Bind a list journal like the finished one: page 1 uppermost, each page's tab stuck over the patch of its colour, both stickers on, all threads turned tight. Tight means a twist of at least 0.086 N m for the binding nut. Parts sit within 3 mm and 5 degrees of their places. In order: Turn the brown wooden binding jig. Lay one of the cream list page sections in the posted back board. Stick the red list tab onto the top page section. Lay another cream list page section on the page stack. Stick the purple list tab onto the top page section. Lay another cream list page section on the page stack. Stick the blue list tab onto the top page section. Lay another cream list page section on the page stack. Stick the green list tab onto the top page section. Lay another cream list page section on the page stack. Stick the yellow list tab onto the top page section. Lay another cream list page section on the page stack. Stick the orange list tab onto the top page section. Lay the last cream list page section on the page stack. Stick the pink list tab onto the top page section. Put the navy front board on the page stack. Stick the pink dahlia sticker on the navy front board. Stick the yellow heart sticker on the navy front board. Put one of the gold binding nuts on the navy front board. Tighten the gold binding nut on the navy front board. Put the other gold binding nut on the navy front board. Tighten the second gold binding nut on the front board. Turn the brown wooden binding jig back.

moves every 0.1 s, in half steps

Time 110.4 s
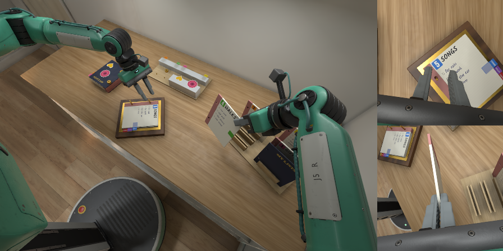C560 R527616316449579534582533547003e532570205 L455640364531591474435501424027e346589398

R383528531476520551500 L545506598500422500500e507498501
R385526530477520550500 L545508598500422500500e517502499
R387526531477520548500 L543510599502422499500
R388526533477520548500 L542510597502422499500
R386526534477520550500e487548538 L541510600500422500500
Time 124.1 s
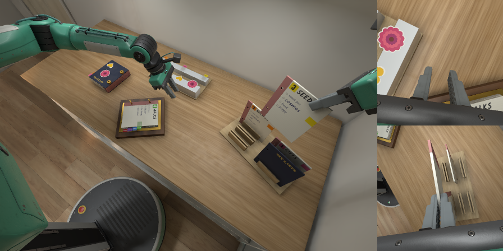C560 R567585308465589528582515554003e533554218 L479644368538592488469501405027e368592393

R384504533481516543500 L572494574500426500500
R382504533479518543500 L569494573500426500500
R384504533479518543500 L566494570502426499500
R384506533481518543500 L566494572502426499500
R386510534483518542500 L566494572502426499500
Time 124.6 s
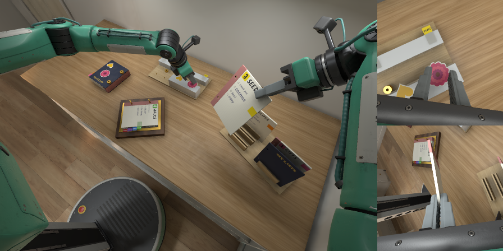C560 R534586318434573520574558534003e533561222 L501643389537591518542500409027e387592387

R392522531482516540500 L560498568502430499500e599482451
R398534531484514535500 L553502560502436499500
R401548532485512532500 L541508548502448499500
R408556529486512529500e492548518 L527518530502466499500
R410560528487512527500e492546516 L511518517502484499500
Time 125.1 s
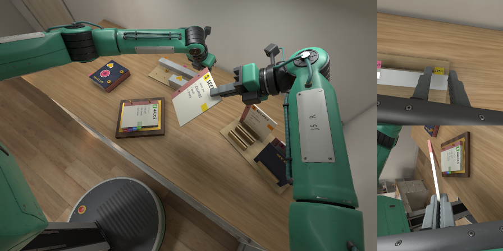C560 R510595326418554520557581517003e532572224 L513644402524591533580500441027e408589374

R408560529487512527500 L502514506502494499500
R410558528487510527500 L496508500
R412560528487512527500
R412562528489512526500
R414560527489512526500
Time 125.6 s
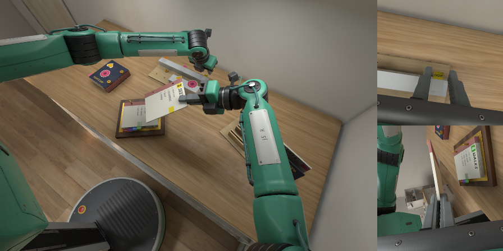C560 R487611334409534524536593501003e528587228 L515647404523591535583500445027e409590372

R412560528487510527500
R414558529487510527500
R414560529486512525500
R418558527488512524500
R433556521491508519500e465554525
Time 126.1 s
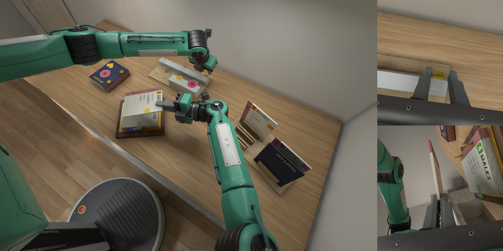C560 R463629343406513532509599487003e520604234 L515647404523591535583500444027e409590372

R449554517492506516500e468544522
R470546510495504509500
R484536502
R496520500500502500500
R497508499
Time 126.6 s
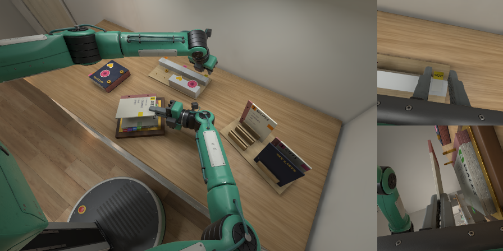C560 R455641346406507534501599483003e514612237 L515647404523591535583500444027e409590372

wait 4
R499498498
hold
R499498498
hold
hold
R496502495
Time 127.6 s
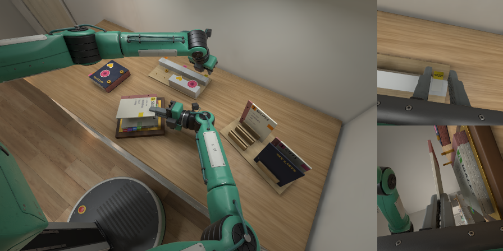C560 R456641346406507534501599483003e514612237 L515647404523591535583500444027e409590372

R495508493 L497498499
R495512493 L497504499
R497514493 L497512499
R496518495 L496518500
R497518499 L496520500
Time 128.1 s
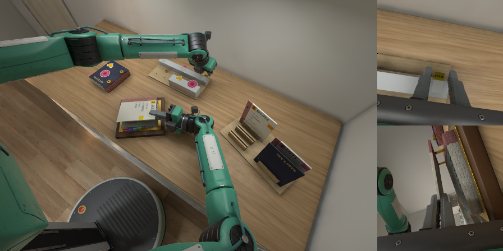C560 R455645344406507535501599483003e513614236 L515651404523591535583501444027e409591371

R498514501 L497514499
R497508499 L497508499
R497504499
L497498497
hold
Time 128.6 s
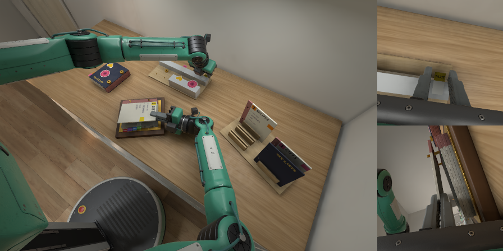C560 R455647344406507535501599483003e512615237 L515653404523591535583500444027e409592371

L497498499500498500489
hold
L497498499500500500500
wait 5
L497496497
hold
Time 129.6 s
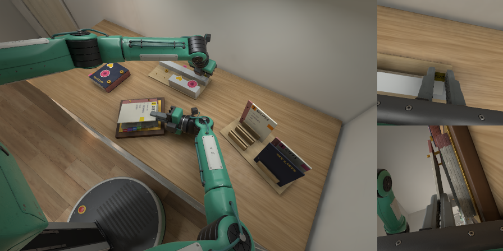C560 R455647344406507534501599483003e512615237 L515653404523591535583500445018e410592370

hold
hold
R497498499499500498510
R497498499499500498508
hold
hold
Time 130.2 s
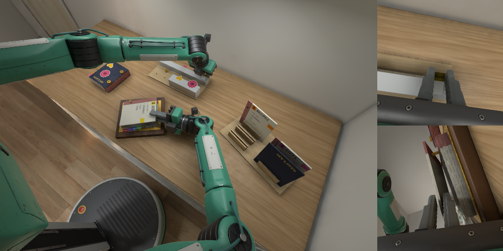C560 R455647344406507534501598483011e513614237 L514652404523591535583500445018e410592371

R499498498500500500507
hold
hold
hold
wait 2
R502498495 L497488499
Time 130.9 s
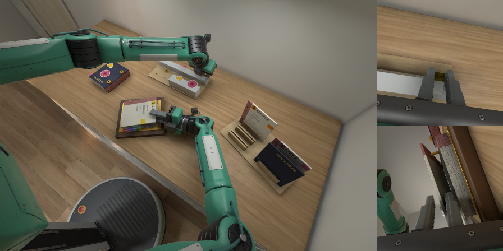C560 R455647344406507534501598483018e513614236 L515652404523591535583500445018e410592370

R505498487 L496478500
R514498475 L491464493500506500500
R522496465 L485454485500516500500
R529488460 L474450468500532500500e450488542
R533478460501498497506 L461454451500546500500e433492552
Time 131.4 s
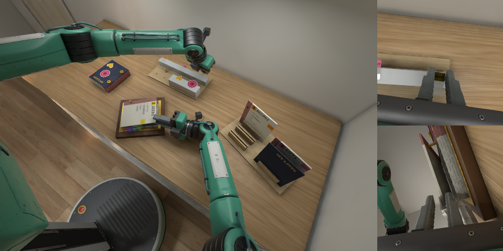C560 R460646337406507535501598483018e515613230 L512643400527591532576501435018e403590377

R546466464507496491500 L446462438500560500500e420500552
R561458469511492480500 L438470428498570501500e416504548
R577458477516488470500 L437480424498574501500e419504540
R590466482520486464500 L436492423500574500500e426506530
R601468487524486458500 L433502422500576500500
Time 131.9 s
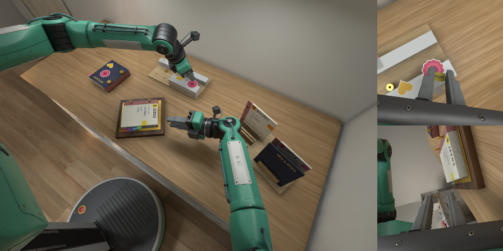C560 R475638330407521530519598492024e523601223 L498637384539591514531501405018e381590390

R603470488525484455500 L433508422498576501500
R605470487525484455500 L431514420498576501500
R603472488525484455500 L431514420500574500500
R604470490525484455500 L429514421500574500500
R606468489525484455500 L429514421498576501500e468502507
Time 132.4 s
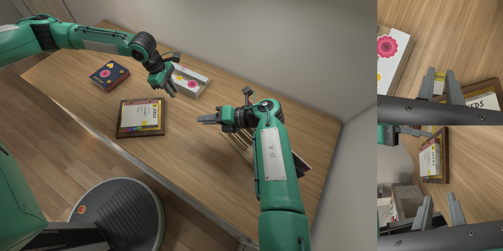C560 R507630326420554525559578521024e529586222 L478640362538591484457502410018e366592394

R604470490524486458500 L428510424498574501500e476498505
R605468492525486455500 L428506424500576500500
R605468492525486455500 L426504425500576500500
R607466491525484455500e508460499 L426502425501574502500
R608466490525484455500e507462497 L430502429501570502500
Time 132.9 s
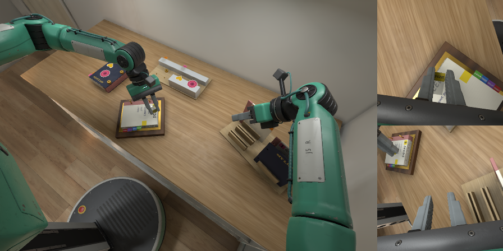C560 R535621324443576531579541545024e532575220 L458642343518592464409501458018e361592395

R605466492523486456500 L438504439498562501500
R599468494522486459500 L451514453498548501500
R586470495520488464500 L468520470500532500500
R563478496515492472500 L483520485500516500500
R540486497509494481500 L491516495
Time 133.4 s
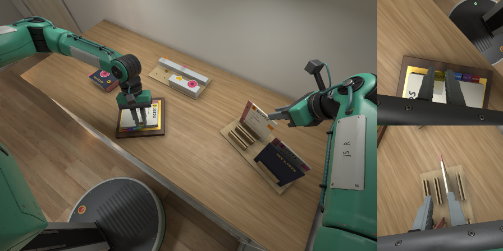C560 R560614321467585540581504558024e533569217 L448646332503592460400501495018e362594394

R516492498505498491500 L497508499
hold
hold
R496498502
hold
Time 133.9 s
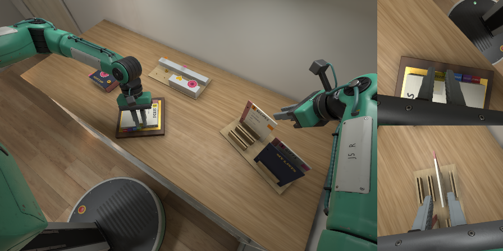C560 R562613321470586542581499559024e533569216 L448648332502592460400500495018e362594394

hold
L498500501
R496496500 L500500500
hold
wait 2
R496512500
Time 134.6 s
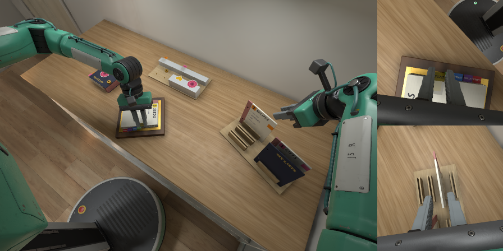C560 R562613321470586542581499559024e533569217 L448648332502592460400500495018e362595394

R496526500500498500500
R497542499 L497504499
R497552499 L499510498501500502500
R497550499 L499516498
R497542499 L499516498
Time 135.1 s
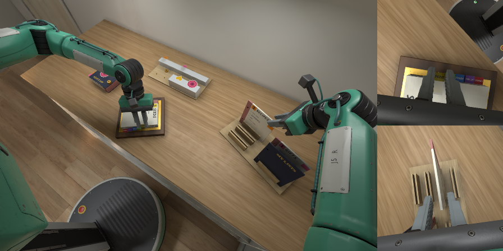C560 R562626322469586542580500560024e532574217 L448650332502592460400499495018e362595393

R497528499 L497512499
R496516500 L497506499
R496506500 L497502499
hold
hold
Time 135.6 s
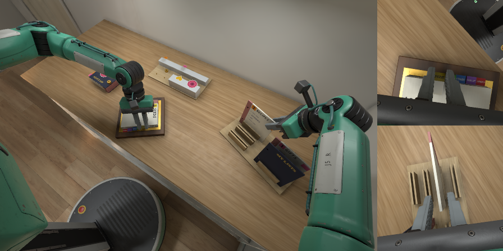C560 R562629321470586542580500560024e532576218 L448652332502592460400500495018e362596393

R497496499500500500476 L497498499500500500508
hold
hold
hold
L498498501
L498492501
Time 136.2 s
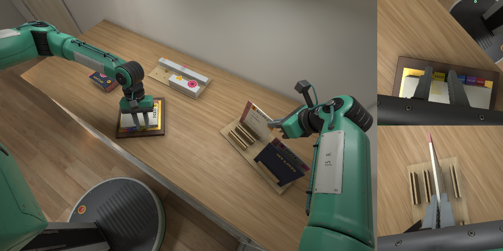C560 R562629321469586542580500560003e532576218 L448652332502592460400499495026e362596393

L498484501
L496486506
L496492512500500500474
L496496517
L498498516499498498500
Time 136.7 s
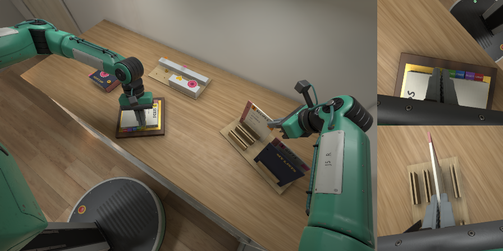C560 R562629321469586542580500560003e532576218 L448650334501592460400499495000e361595394

L497504510
L497510503
L497516499
L497518499e506502498
L497512499
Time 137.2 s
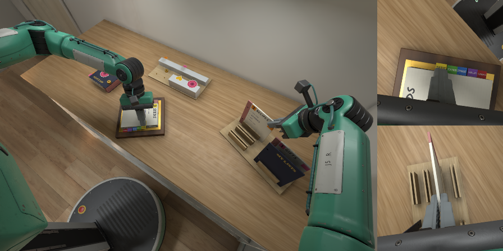C560 R562629321470586542580500560003e532576218 L448652336503592460400500494000e360595394

hold
hold
hold
hold
R498488501 L497504499
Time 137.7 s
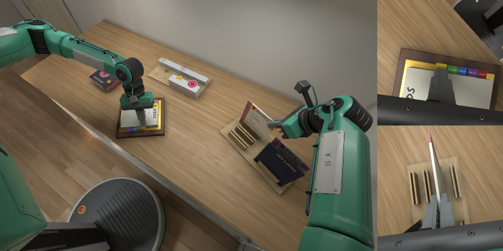C560 R562629321470586542580500559003e531576218 L448652336503592460400500494000e360595394

R498478501 L498494501
R498458501 L499476507500496500500
R496440500498500501500 L502460514500488500527
R485430500498502505500 L506452536500472500500
R468436502496504512500 L509454559500456500500
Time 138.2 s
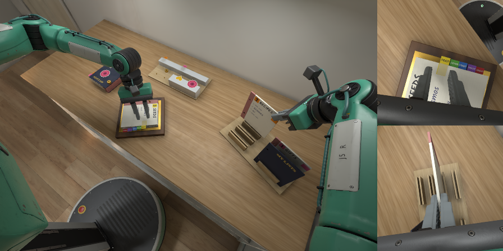C560 R561618322468586541581502559003e532571217 L449645340506592460401500484027e358592395

R438462508489508522500 L514458581502442499500
R412490512483512533500e499500518 L517466595502432499500
R393512514480516541500 L518476603499426498500
R387520514479518543500 L517488603499426498500
R381526514479518543500 L517498603500426500500e474488504
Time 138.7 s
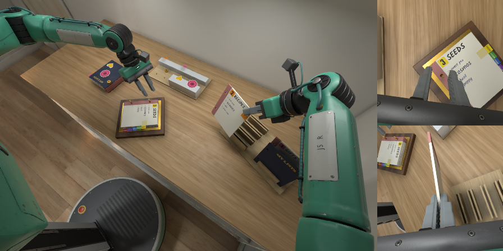C560 R535617326445577533581538545003e532573219 L455638367531591474434501425027e346588398

R381524514479518543500 L518506601500428500500
R382524514480518545500 L517510603502428499500
R383522516480518545500 L515512604502426499500
R381522516480518545500e488542513 L514512607502424499500
R384520517479518543500e487540512 L512512603499426498500
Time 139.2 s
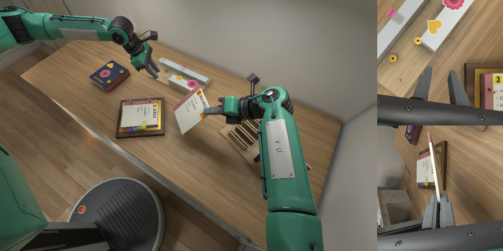C560 R504623331423555532563575521003e530583221 L460641395541591500497501400027e343587398

R383522516480518545500e485546511 L511510606499426498500
R388522516481518544500 L510506604500428500500
R388520518479518543500 L509500602502428499500
R388520518479518543500 L509498602502426499500
R388520518479518543500 L507498596502430499500
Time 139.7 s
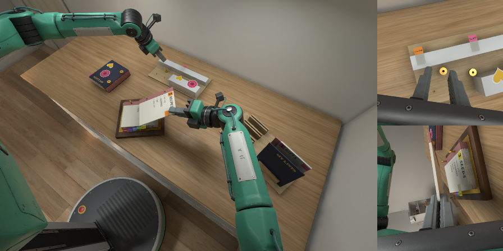C560 R474630336412527538528596497003e525596223 L463642424533591526560500420027e350588398

R392524516481518543500 L506502588500434500500e559498497
R408526514485516537500 L504510568500450500500
R428530510488512529500 L503516544503466501500
R455532506492506518500 L501518519503482501500
R479530502497504508500 L500514506
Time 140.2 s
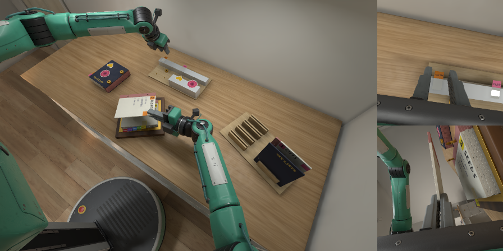C560 R456637340411509545502599484003e517612225 L464645437523591536583501445027e360589396

R493518499499502503500 L499508498
R499508498 L498502496500500500500
hold
R499500498
hold
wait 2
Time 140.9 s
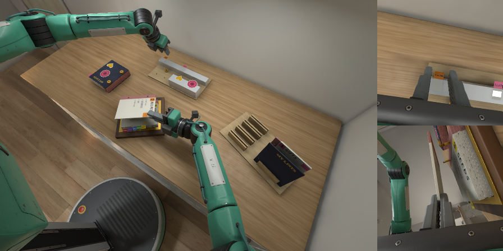C560 R455640340411508546500599483003e516614225 L464646437523591536584501445027e361590396

hold
R501498497
R502498495
L498496496
hold
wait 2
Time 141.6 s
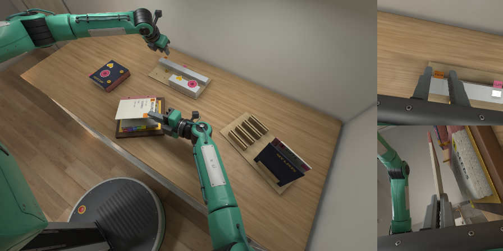C560 R455640340411508546500599483003e516613224 L464646437523591536584501445027e360590396

R497504499500498500500
R497510499 L499500498
R498514501 L499508498
R499516498499500498500 L499516498
R499518498 L499524498
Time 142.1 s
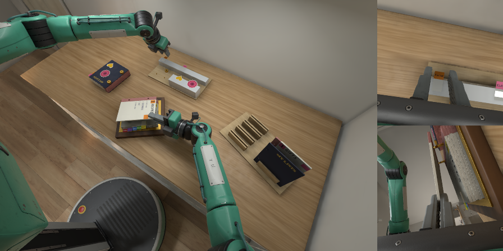C560 R455643340411509545501599483003e515615226 L464649437523591536584501445027e361591396

R499518498 L500526500499502498500
R497516499 L499520498
R497510499 L499510498500500500500
R499504498
hold
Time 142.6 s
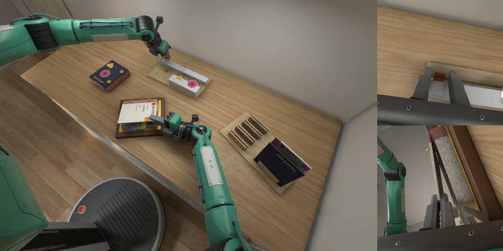C560 R455647340411509545501598483003e514616226 L465653437523591535583500445027e361593395

hold
L499498498500500500489
hold
R499498498
hold
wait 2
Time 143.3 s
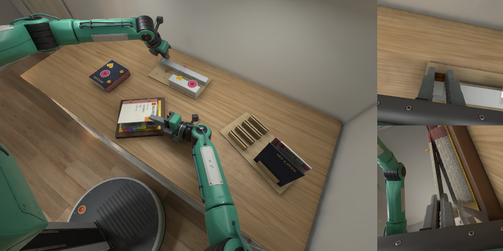C560 R455647340411509545501598483003e514616226 L465653437523591535583500445018e361593395

R499498498500500500510
R499498498500500500506
hold
hold
R499498498501500502506
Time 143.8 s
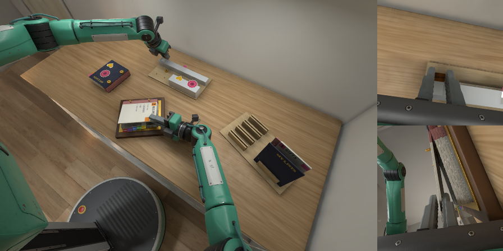C560 R455647340411509545501598483009e514616226 L465653437523591535583500445018e361593395

hold
R499500498500500500500
hold
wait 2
R501496491 L499488498
R506496482 L498478496
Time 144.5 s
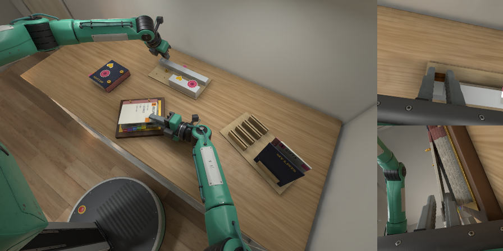C560 R455647340411509545501598483015e514616226 L465652437523591535583500445018e361593395

R514496471 L497466488500506500500
R520494459e513486469 L496460476500516500500
R530482453 L498460453500532500500
R539468452500500500510 L499468429500548500500e466486507
R556458453501498497500 L497474408500560500500e460486508
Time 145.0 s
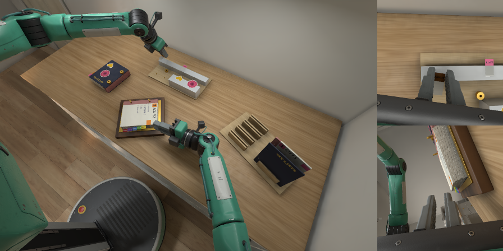C560 R462643330411509545501598483016e518612215 L464644428530591529569501428018e355589397

R571454458505498491500 L496478396500568500500
R588456462509496481500 L494478390500574500500
R595460463516494470500 L494476390500574500500
R601460463522494459500 L493476388500574500500
R601462463524492453500 L492478386500574500500
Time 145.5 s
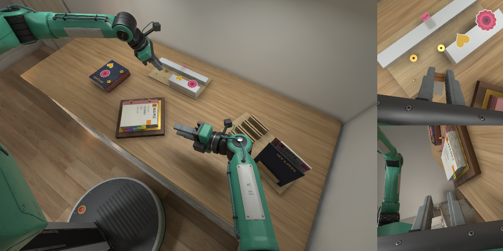C560 R485633319413524544523597494025e524598204 L462638399541591506510502401018e346587398

R602460465524492449500 L490482387498576501500e501492502
R603460466524492449500 L489488388498576501500e512494502
R602462465523490450500 L489498390500574500500
R600464465521488452500 L487506391500572500500
R607466465521486452500 L487510389500574500500
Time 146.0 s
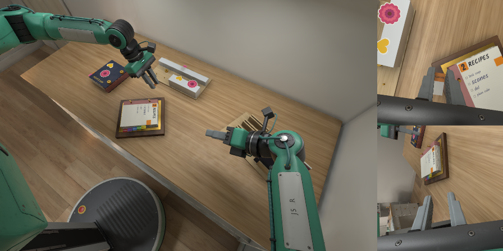C560 R510624310426550545561578514025e528584194 L459637373536591481450502413018e348587398

R604476464517484456500e508464493 L486510391500574500500
R608480462512480456500e508462499 L483510390500574500500
R607484460510478457500 L483510395501572502500
R607486460509478458500 L484514403501568502500
R609486460509478458500 L485518411500562500500
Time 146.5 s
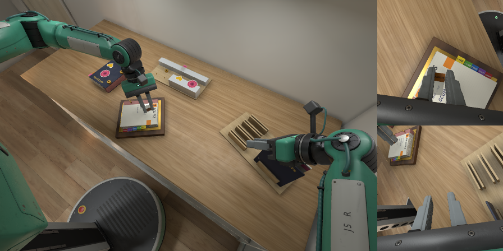C560 R542618298445573541583542537025e529575192 L455640342513592463405501469018e360591396

R608484462507476458500 L486522434498546501500e545510488
R608484462507476458500 L489524457500532500500
R603486466507478460500 L494522481500516500500
R592486471507482465500 L495518493
R566490477506486474500
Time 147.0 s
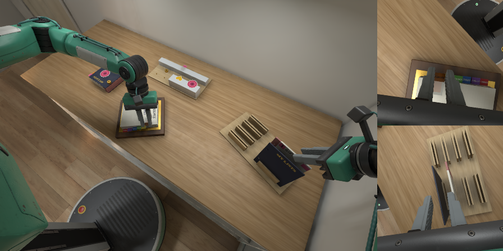C560 R571614288466586537582508556025e530571194 L453647332502592460400500495018e367593393

R540492486504490483500
R519496492501496491500 L498498501
R504496498500500496500
hold
hold
